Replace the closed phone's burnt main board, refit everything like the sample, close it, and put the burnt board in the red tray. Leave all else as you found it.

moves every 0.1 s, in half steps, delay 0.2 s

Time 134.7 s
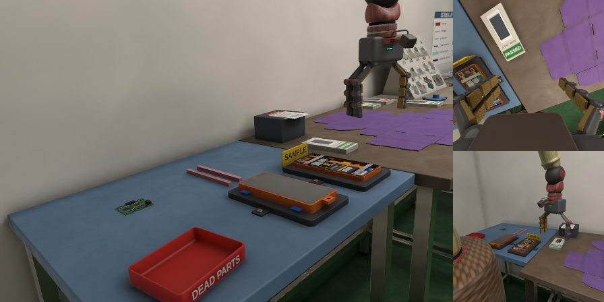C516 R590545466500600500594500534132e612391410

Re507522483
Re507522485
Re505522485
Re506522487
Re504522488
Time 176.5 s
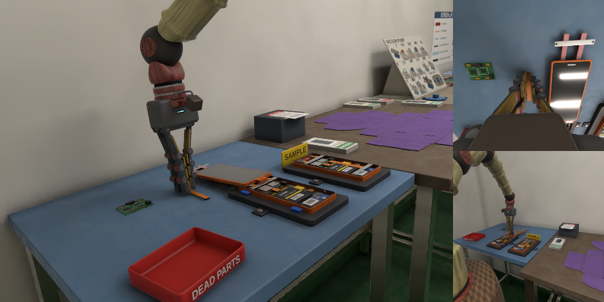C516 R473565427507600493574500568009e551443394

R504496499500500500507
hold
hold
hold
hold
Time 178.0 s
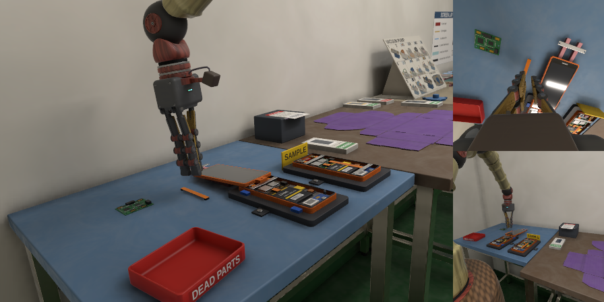C516 R481555424509600497533500594013e557432390

R541496483499428498500
R538496482499428498500
R538496482500428500500
R538496482500428500500
R538496482500430500500
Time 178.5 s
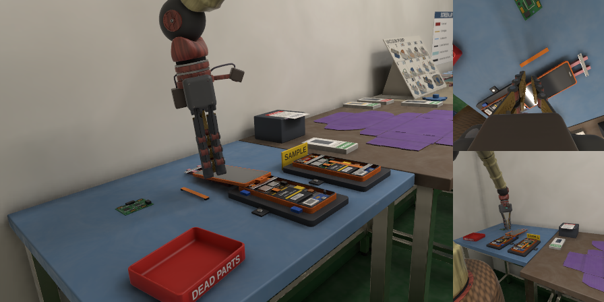C516 R491555419509600503466500594013e563425385

R538496482496430499500
R539496484492428501500
R539496484490428502500
R540496481489430500500
R540496481487430500500
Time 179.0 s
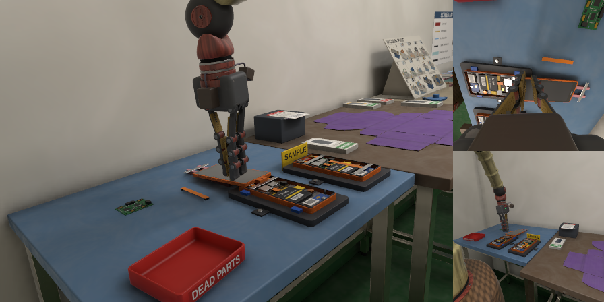C516 R501555415505600504415503552013e571419382

R537496480487430500500
R538496482487428500500
R538496482487428500500
R538496482487430500500
R540496481487430500500
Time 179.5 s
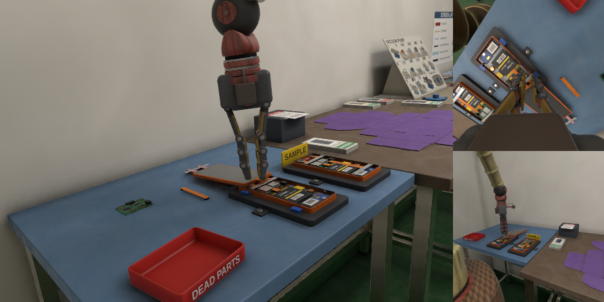C516 R511555410505600496401504487013e577415381

R536496483487432500500
R533498486489438500500
R524508489494458500500
R514516493496478501500
R507512495
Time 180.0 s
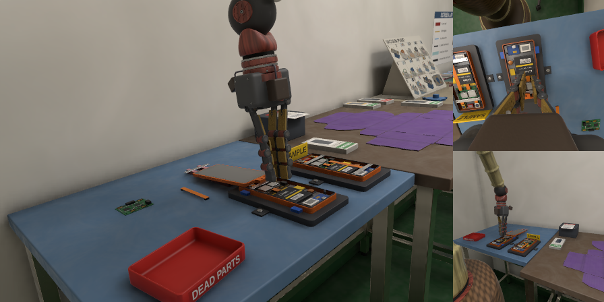C516 R519556406509599490424500436013e580414381

Re481502507
hold
hold
R502506499500500500500
R502514499
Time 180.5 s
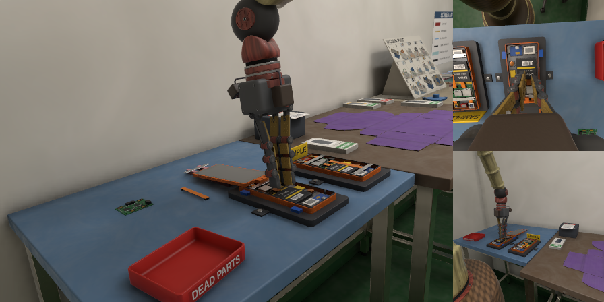C516 R520558406509599490426500433013e579414382

R502514499499500498500
R502508499
R502502499
R502500499501500502487
hold
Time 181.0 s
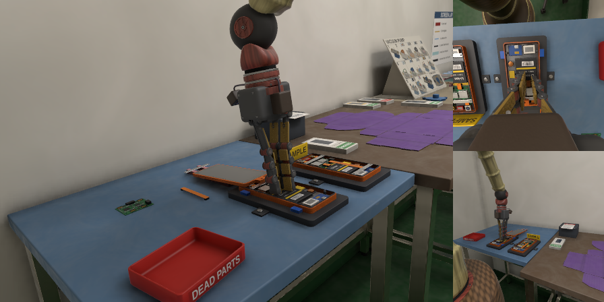C516 R520561406510599489426500433013e577416383

hold
hold
hold
hold
hold
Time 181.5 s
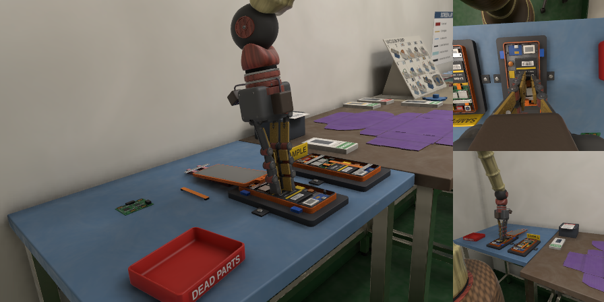C516 R520561406509599489426500433010e577416383

hold
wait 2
R502496499
R502492499
R502488499
R502482499
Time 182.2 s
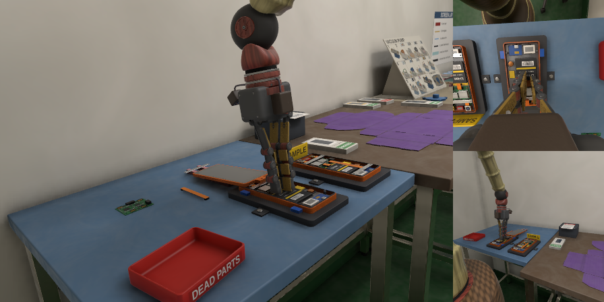C516 R520561406510599489426500433009e577416383

R502476499
R502472499
hold
R502496499
hold
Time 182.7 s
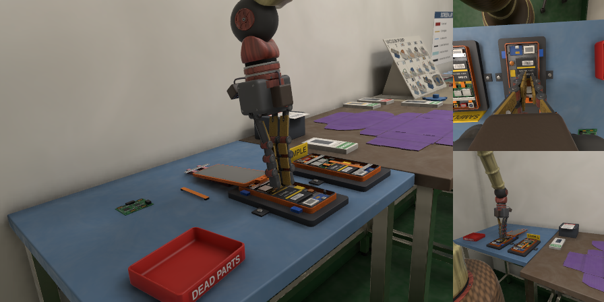C516 R520557406509599489426500433009e579414382

hold
R503484497
R502474493500504500500
R496478482500524500500
R492492471500544500500
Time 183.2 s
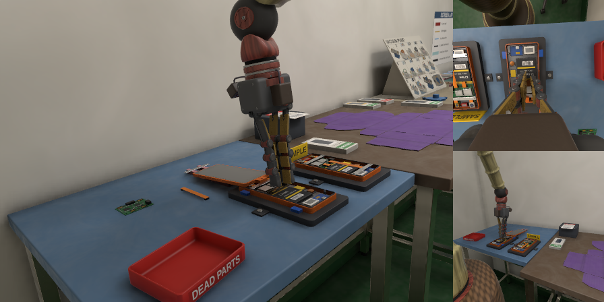C516 R520556406509599489426500433009e580413381

R486498462500558500500
R484498457500566500500
R486496454500570500500
R486496454500572500500
R487498453500572500500
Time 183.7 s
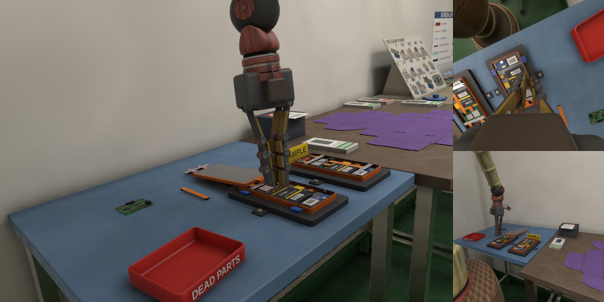C516 R516555397504599486403501475009e581411377

R486498454500570500500
R484496455501570502500
R486498454501570502500
R486500456498570501500
R488506462498566501500
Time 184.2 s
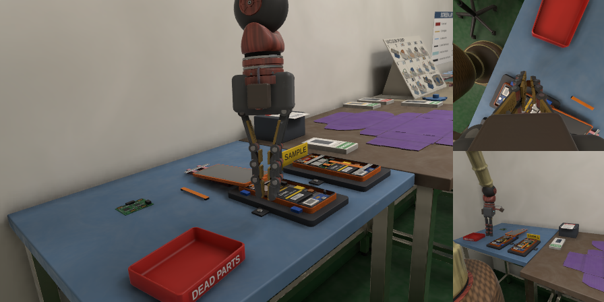C516 R511555384495599488409500541009e583409371

R492526473500544500500
R496544484500520500500
R500540494
R504524499
R504510499501500502500
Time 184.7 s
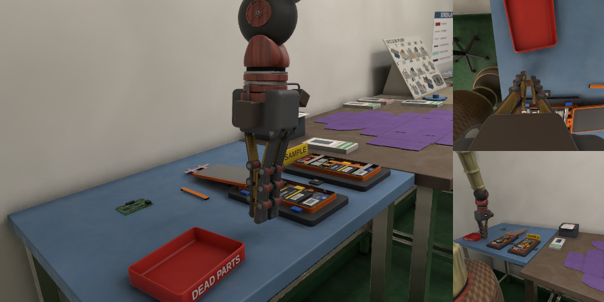C516 R508562377491599491433501574009e578413369

R504506499
hold
hold
hold
hold
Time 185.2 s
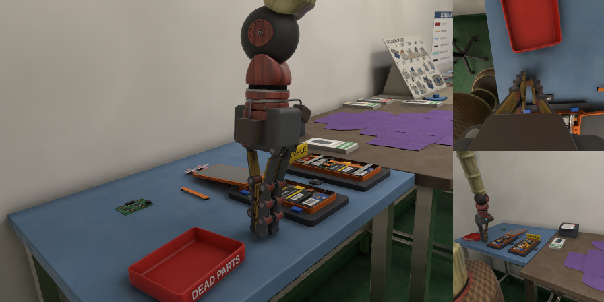C516 R509566377490599491433500574009e577414369

R502496499500500500510
R502496499500500500507
hold
hold
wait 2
R503488497
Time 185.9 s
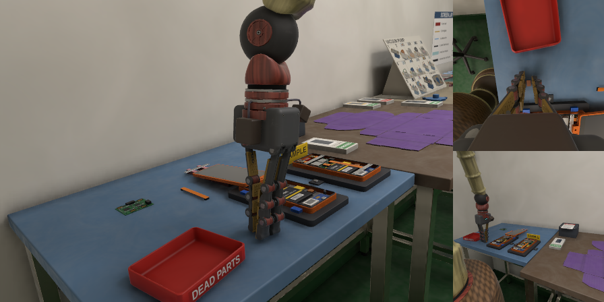C516 R509565377490599491433500574016e577414369

R501470497
R503454503500508500500
R506448511500520500500
R509458518500536500500
R510476522500554500500
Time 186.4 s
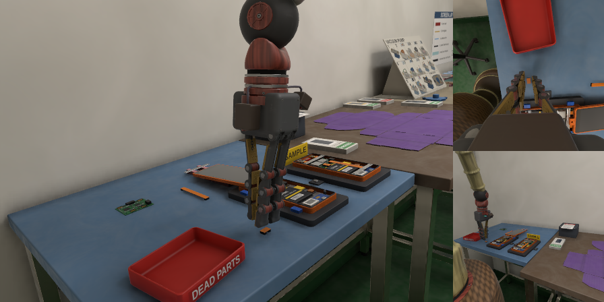C516 R509558378489599491438500579016e582410368

R511492526500566500500
R510496528500572500500
R513496529502572499500
R513496529502572499500
R515496529500572500500
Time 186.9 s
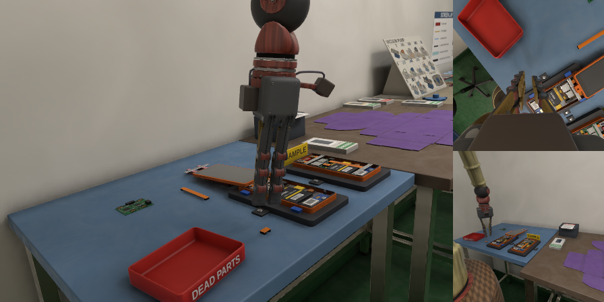C516 R511555385487599499494500600016e586407368

R515496529500572500500
R515498529502570499500
R514498527502570499500
R512496528498572501500
R513496529494572502500
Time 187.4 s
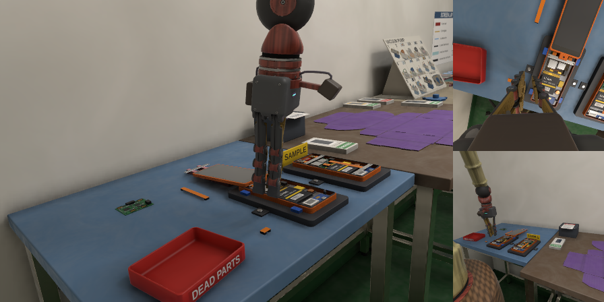C516 R515555393489599508557500582016e587407369

R515496529490570502500
R515498529486570503500
R514498527484570504500
R514496527484568504500
R512496528484568504500
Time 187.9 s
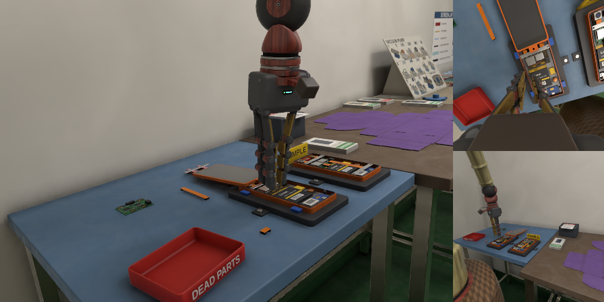C516 R518555401492600503596507528016e587408374

R512496528484568504500
R513496529484568504500
R513496529485568505500
R514496527487568505500
R513496525486564503500
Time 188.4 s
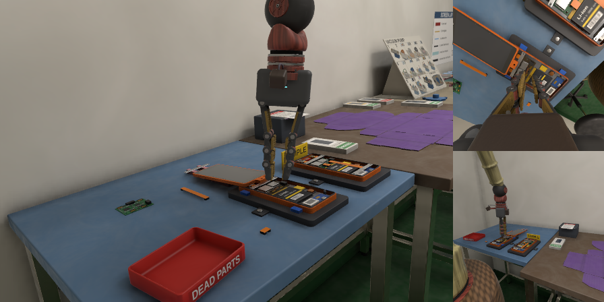C516 R521555409487599494592510463016e590408380

R509502520488550502500
R507510512492532503500
R506512504498516501500
hold
R504498499500500500500
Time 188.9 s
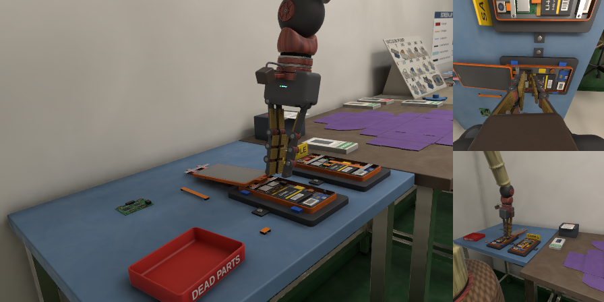C516 R522557414482598491570507429016e591409384

hold
hold
R502506499
R501514497
R501512497
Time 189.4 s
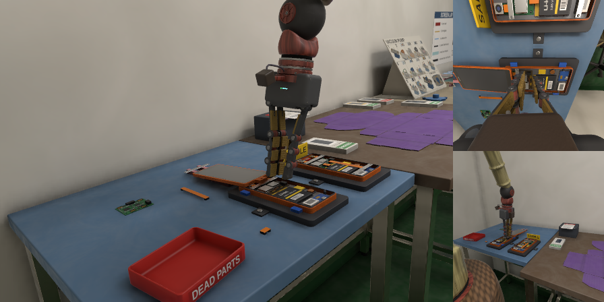C516 R523558414482598491570506429016e590409384

R501506497
R502504499
R502502499
R502500499
R502500499500500500484
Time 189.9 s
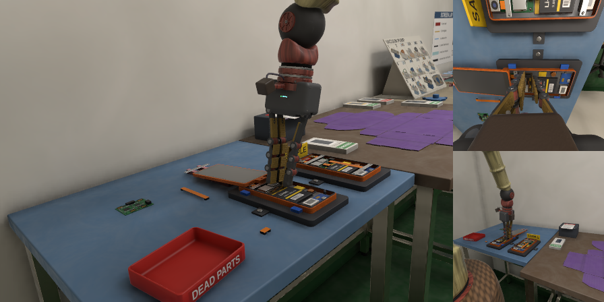C516 R522561414482598491570506429016e588411385

hold
hold
hold
hold
hold
hold
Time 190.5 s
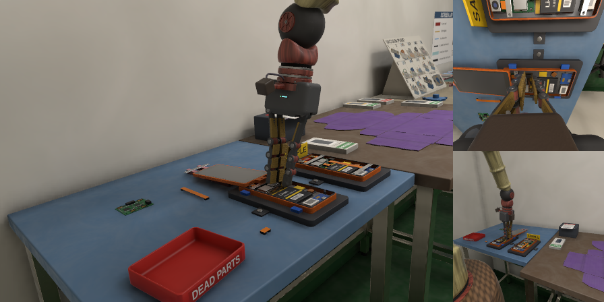C516 R522561414482598491570507429012e588411385

hold
hold
hold
R502498499497500497500
R502496499491500493500
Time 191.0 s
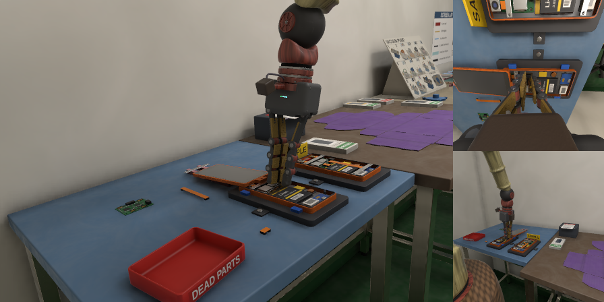C516 R522561414482598491570507429011e588411385

R500496500490500491500
R503496501493500492500
R502496499494500494500
R502496499494500496500
R502498499494500496500
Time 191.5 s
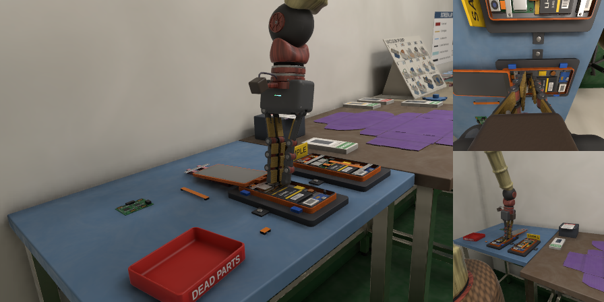C516 R522560414489598485570497429011e585413388

R502498499494500496500
R502498499494500496500
R502496499494500496500
R502496499496500495500
R502496499496500495500
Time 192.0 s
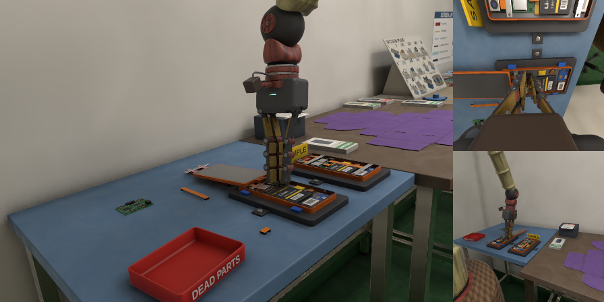C516 R522560415493598480570490429011e583414390

R502496499494500496500
R502496499494500494500
R502496499494500494500
R502496499494500496500
R502496499494500496500
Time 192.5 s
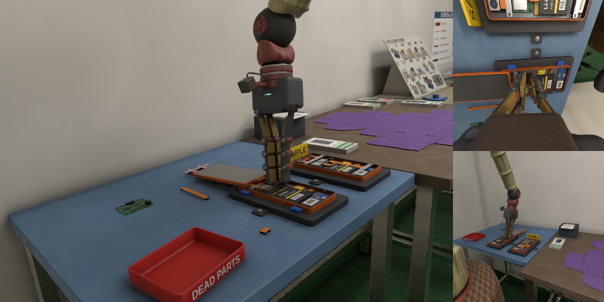C516 R522560415498597475569483430011e581416393

R502494499496500495500
R502494499496500495500
R502494499494500494500
R500494500494500494500
R501496502494500496500
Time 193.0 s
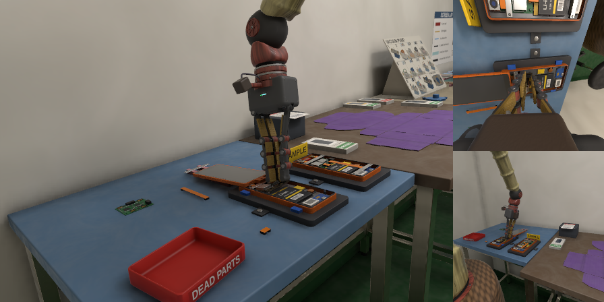C516 R521559415502595470568477431011e579418395

R500496500494500496500
R500496500494500496500
R500496500496500495500
R501498502496500495500
R501498502497500497500
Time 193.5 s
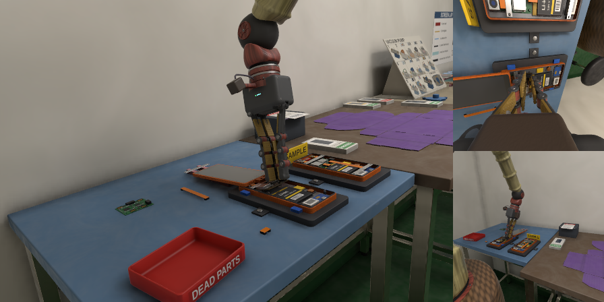C516 R521559416507593465567469432011e576421397

hold
hold
hold
R505498496
R506498494
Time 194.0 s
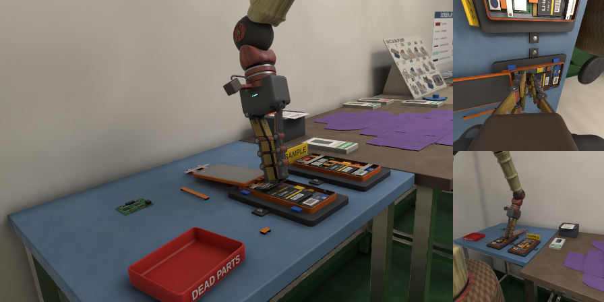C516 R521559416509593463566467433011e575422398

R508496493497500499500
R509496490497500497500
R510496492497500497500
R508494493497500497500
R508494493
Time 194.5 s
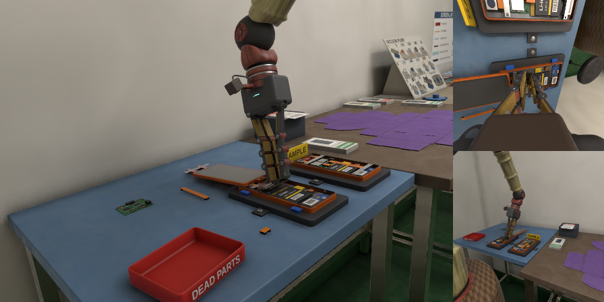C516 R522558415509592462566466433011e576421398

R508492493
R508490493
R504488494
R503486497
R501482497
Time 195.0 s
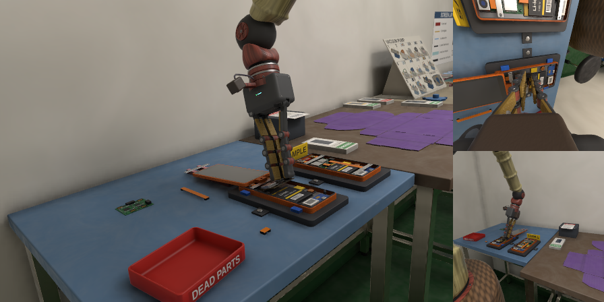C516 R523557413510591461565464433011e577420397

R490484495503500503500
R475490490506500506500
R452494479510500511500
R432496469516500514500
R416496462519500517500
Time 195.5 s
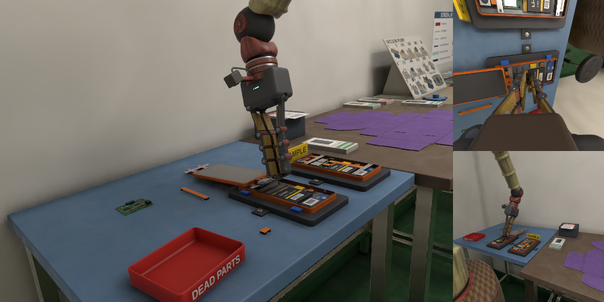C516 R519555412508593464566468432011e576418393

R409496461520500520500
R410502462521500522500
R418510466518500521500
R449530478511500513500
R484546491
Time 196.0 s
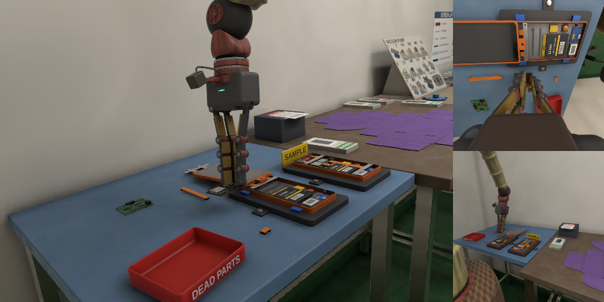C516 R495555402493598481570492429011e571418383

R500540500
R503518503
R504508501
R506506498
hold
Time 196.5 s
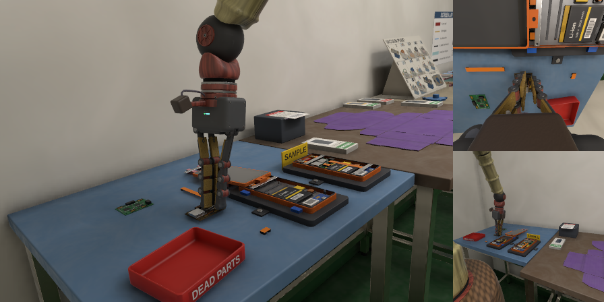C516 R490564400489598484570496429011e567423383

hold
hold
R502498499
hold
R502498499500500500510
R502498499500500500506
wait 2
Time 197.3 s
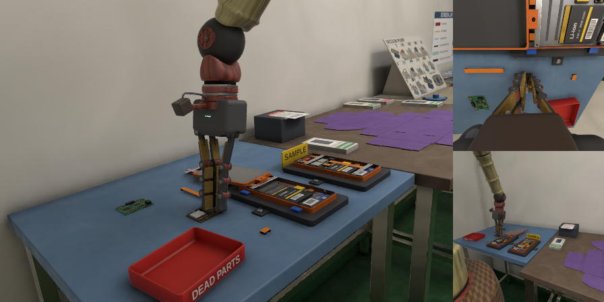C516 R491565400489598484570496429011e566423383

hold
hold
R504496499
R504480499
R498462501
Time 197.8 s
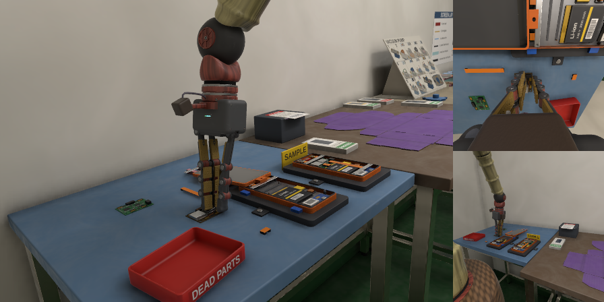C516 R491565400489598484570496429017e567423383

R479448507504500499500
R457448516505500496500
R428466524508498493500
R409490531509496490500
R399500532509496490500
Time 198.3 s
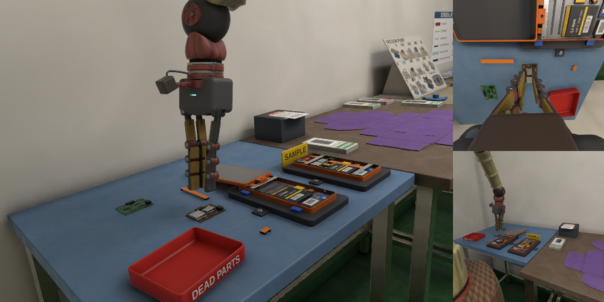C516 R481554404492599488570497429017e564423382

R402502533511498490500
R411504530510498492500
R424512525509498495500
R454524514
R487532505503500501500
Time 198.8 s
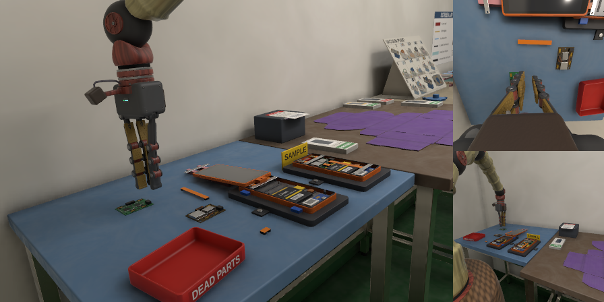C516 R455556412502600496572495431017e545444385

R504520499
hold
hold
hold
R503506497
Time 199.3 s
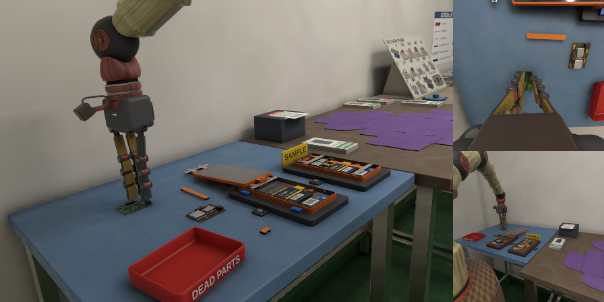C516 R453561413502600497572496430017e543447386

R505514496
R506514498
R504508499
R504504499
R504504499
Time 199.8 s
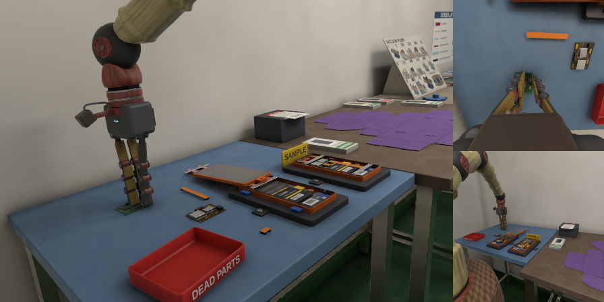C516 R454565413502600497572496431017e542449386

hold
hold
R504502499502502499490
hold
hold
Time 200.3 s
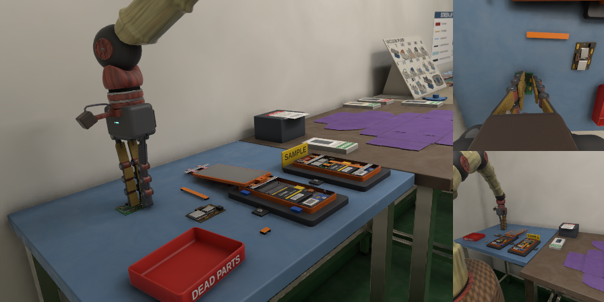C516 R454565413502600498571497430017e542449386

hold
hold
hold
hold
hold
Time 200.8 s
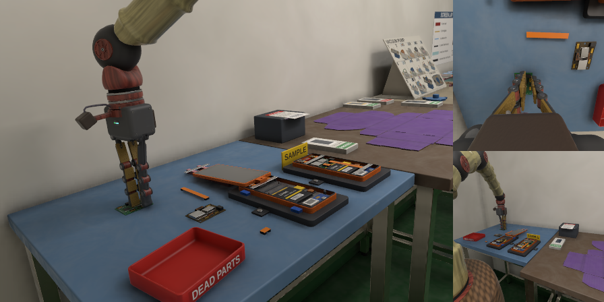C516 R454565413502600498571497430011e542449385

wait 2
R504488499
R506472498
R515450499497500499500
R530438500494500496500
R564454500488500490500
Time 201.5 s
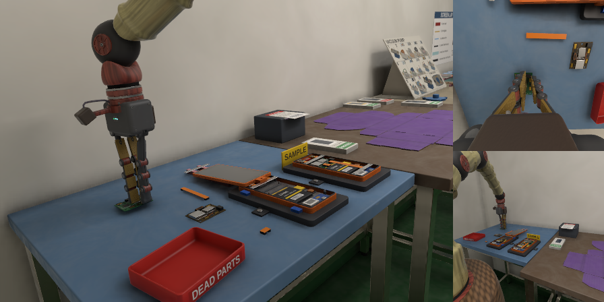C516 R455560413502600497571496430011e544446385

R594478500484500485500
R609494501481500482500
R611494500481500482500
R611494500481500482500
R611494500482500481500
